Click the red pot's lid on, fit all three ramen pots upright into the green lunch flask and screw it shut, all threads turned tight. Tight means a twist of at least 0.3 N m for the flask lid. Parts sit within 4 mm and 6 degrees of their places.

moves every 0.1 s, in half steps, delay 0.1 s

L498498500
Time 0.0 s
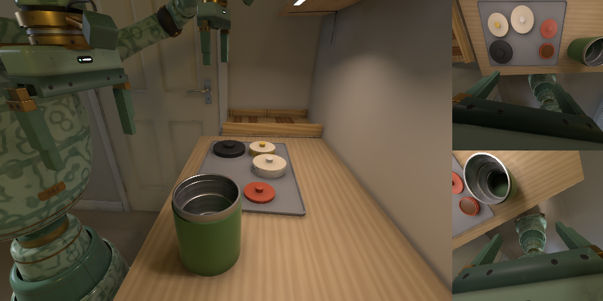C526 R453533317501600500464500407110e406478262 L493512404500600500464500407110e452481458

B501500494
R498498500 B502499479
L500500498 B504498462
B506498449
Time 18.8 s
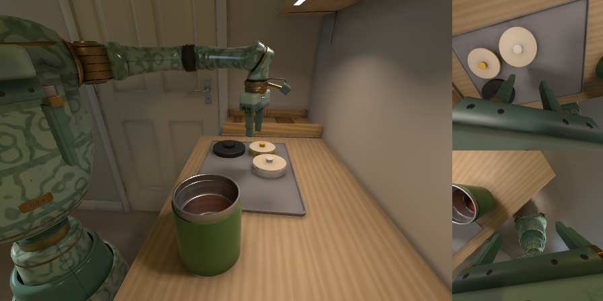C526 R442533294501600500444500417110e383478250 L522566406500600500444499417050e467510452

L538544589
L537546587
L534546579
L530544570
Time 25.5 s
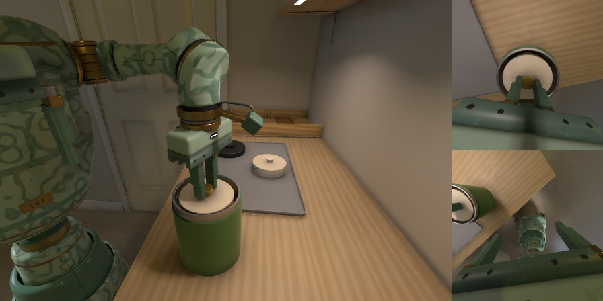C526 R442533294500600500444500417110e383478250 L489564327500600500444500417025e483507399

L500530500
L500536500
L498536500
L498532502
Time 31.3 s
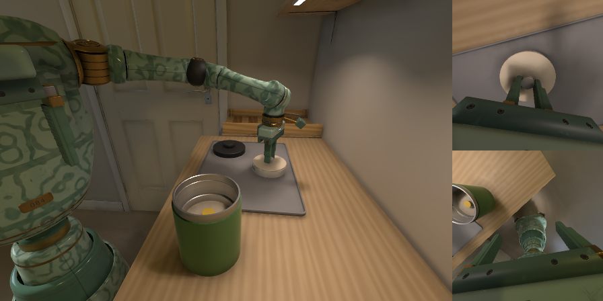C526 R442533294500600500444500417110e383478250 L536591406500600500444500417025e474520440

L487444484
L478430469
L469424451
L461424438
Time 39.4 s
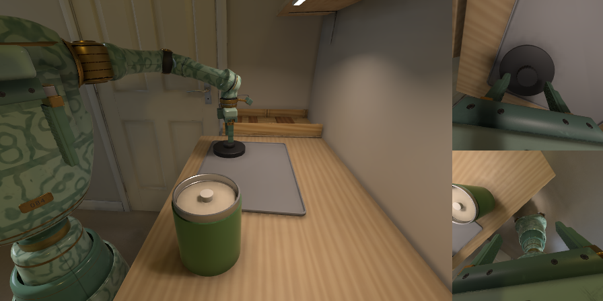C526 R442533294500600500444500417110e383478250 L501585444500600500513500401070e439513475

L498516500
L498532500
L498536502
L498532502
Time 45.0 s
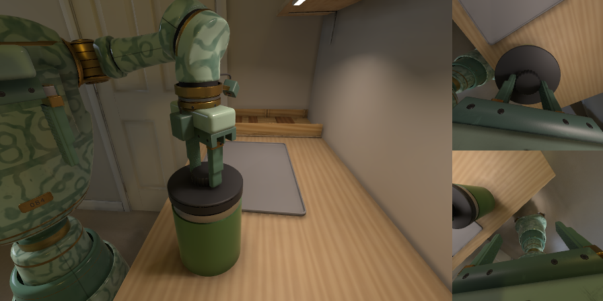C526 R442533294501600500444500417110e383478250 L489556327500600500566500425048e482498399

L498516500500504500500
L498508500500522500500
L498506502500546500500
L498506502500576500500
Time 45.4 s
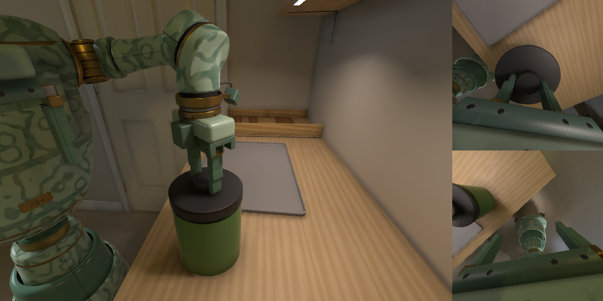C526 R442533294501600500444500417110e383478250 L489558327500600500561500421048e482500399

L498506502500598498500
L498506502500608498500
L498506502500610500500e502540502
L498506502500610500500
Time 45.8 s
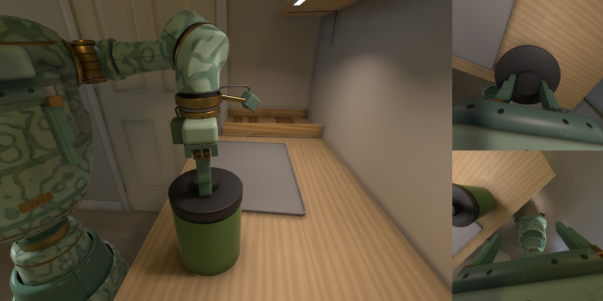C526 R442533294501600500444500417110e383478250 L489559327500600500488500401048e483506399

L498506502500610500500
L498506502500610500500
L500506502500610500500
L500506502500608500500
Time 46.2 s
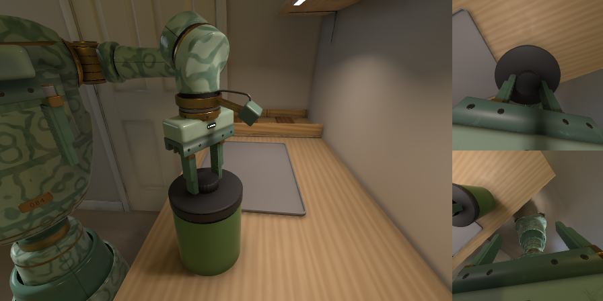C526 R442533294501600500444500417110e383478250 L489559327500600500426500433048e483511399

L500506502500608500500e497538494
L500506502500610500500
L500506502500610498500
L500506502500608498500
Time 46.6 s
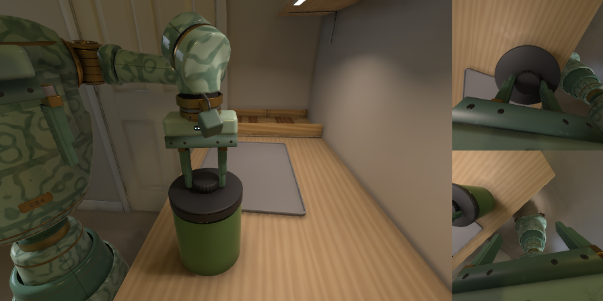C526 R442533294501600500444500417110e383478250 L489559327500600500400500509048e482518398

L500506500500610498500e492540491
L500506500500610498500
L500506500500608498500
L500506500500608498500e495520497
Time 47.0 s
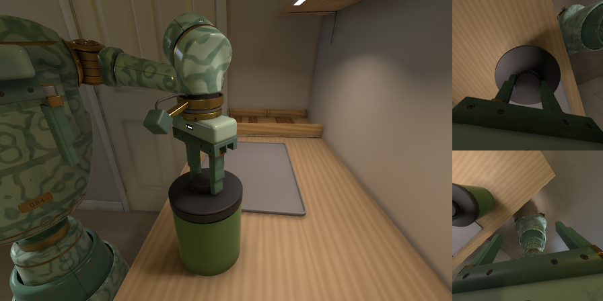C526 R442533294501600500444500417110e383478250 L489559327499600500438499579048e481524396

L500506500498610498500e498508502
L500506500498610498500e499506504
L500506500498608498500e499506504
L500506500498610498500e499508504
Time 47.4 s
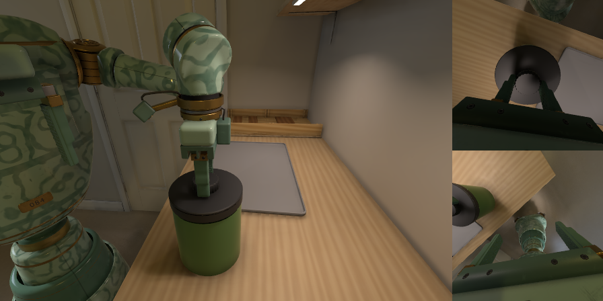C526 R442533294501600500444500417110e383478250 L489559327500600501515499599048e481526395

L500506500498610498500e498512502
L500506500498610500500e498508502
L500504500500610500500e500504502
L498502500500610500500e500504502
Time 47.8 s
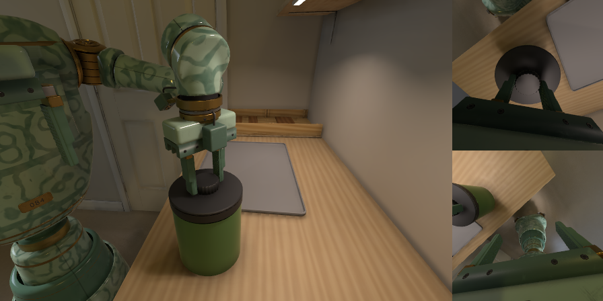C526 R441533294501600500444500417110e383478250 L489559327500600500582500557048e481526395

L498502500500608500500e500502502
L498500500500610500500
L498500500500602500500
L500498500500564500500
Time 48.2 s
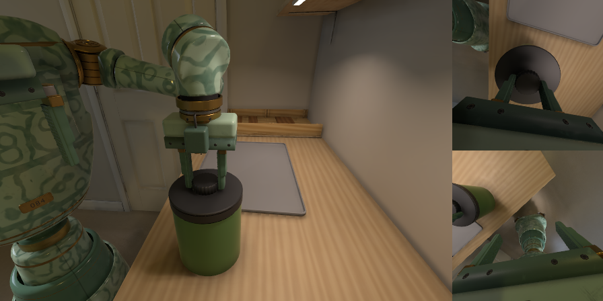C526 R442533294501600500444500417110e383478250 L489560327500600500598500478048e481527395

hold
hold
L498498500
L498500500500500500518
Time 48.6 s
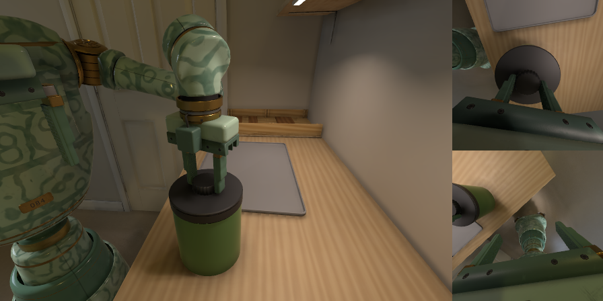C526 R442533294501600500444500417110e383478250 L489560327500600500588500452048e480529394

hold
hold
hold
L500498502500498500500
L500494502500490500500
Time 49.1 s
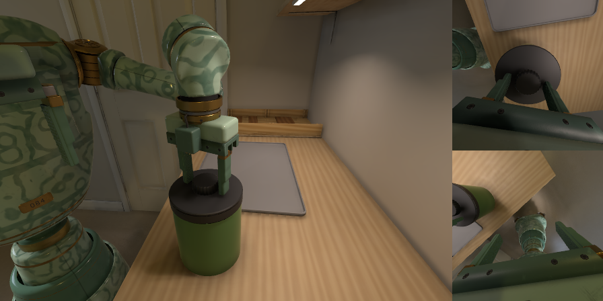C526 R442533294501600500444500417110e383478250 L489560327500600500588500452066e480529394

L500492502500474500500
L498494500500442500500
L498496500500414500500
L500498500500402500500
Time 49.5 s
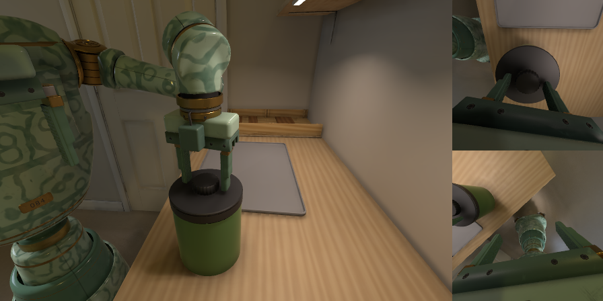C526 R442533294501600500444500417110e383478250 L489559327500600500596500473066e481526395

L500498500498400500500
L498500500498398500500
L498500502500400500500
L500498502500400502500
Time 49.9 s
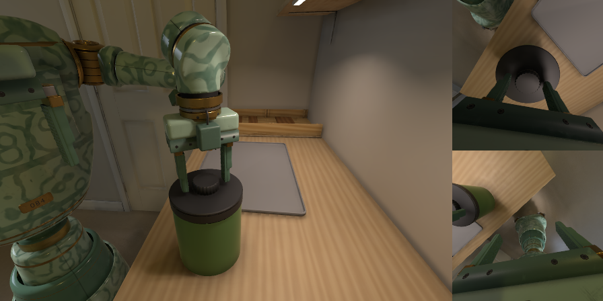C526 R442533294500600500444500417110e383478250 L489559327500600500589500546066e482520397

L500498500500400502500
L498498500500398500500
L498498500500400500500
L498498500500400500500
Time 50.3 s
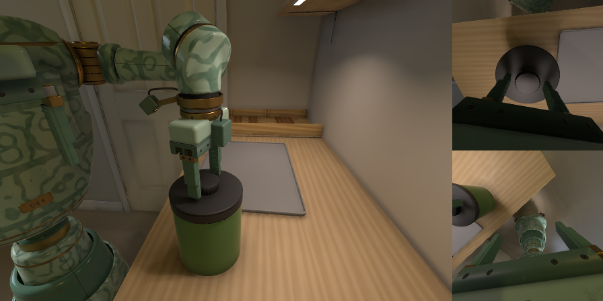C526 R442533294500600500444500417110e383478250 L489559327500600500532500595066e483513398

L500498500500400500500
L500498500500398500500
L498498502500398502500
L498498502500400502500
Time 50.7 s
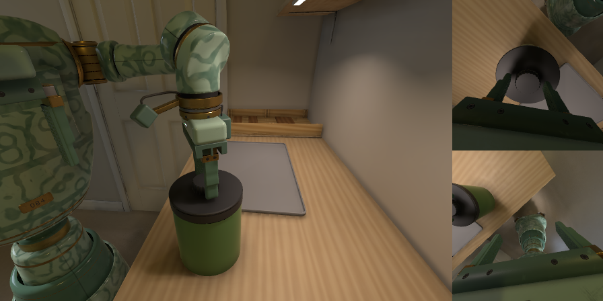C526 R442533294500600500444500417110e383478250 L489559327500600500457500590066e483507399

L500498500500400500500
L500500500500398500500
L498500500500404500500
L498504500500426500500
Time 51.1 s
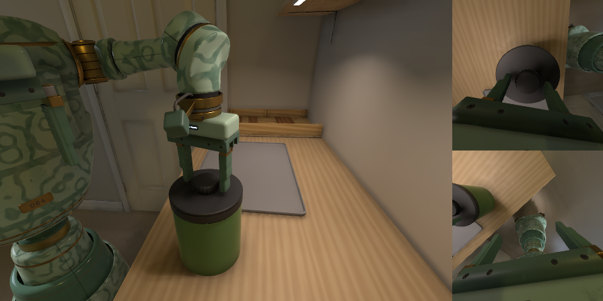C526 R442533294500600500444500417110e383478250 L490559327500600500407500536066e483501399

L498506500500452500500
L500504500500478500500
hold
hold
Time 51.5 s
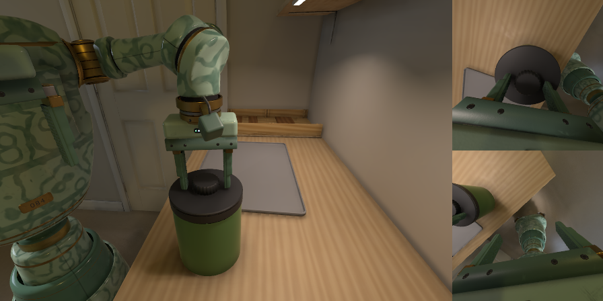C526 R442533294500600500444500417110e383478250 L489560327500600500400500497066e482498399

hold
L498500500498500500460
L498500500498500500460
L498498502500500500460
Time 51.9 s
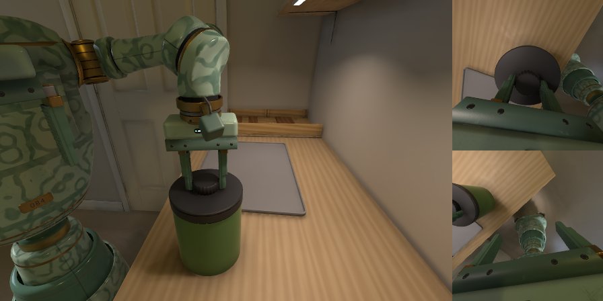C526 R442533294501600500444500417110e383478250 L489560327500600500400500497049e482499399

L498498502500500500490
L498498502500512500490
L498498502500532500490
L498500502500560500500
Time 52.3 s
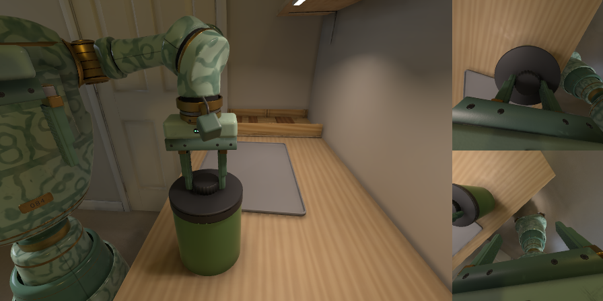C526 R442533294500600500444500417110e383478250 L489560327500600500400500503048e482499399

L498502502500590500500
L498502502500606500500
L498504502500608498500
L498506502500608498500
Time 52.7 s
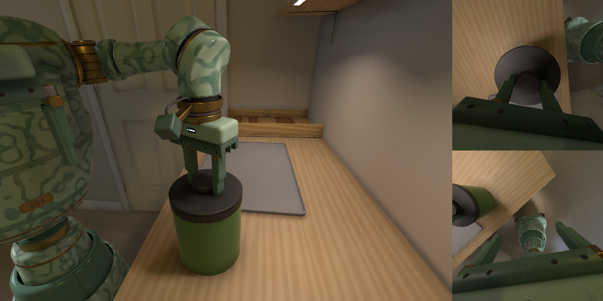C526 R442533294501600500444500417110e383478250 L489560327500600500424500565048e483504399

L498506502500610498500
L500508502500610498500
L500510500500610498500
L500510500500610498500
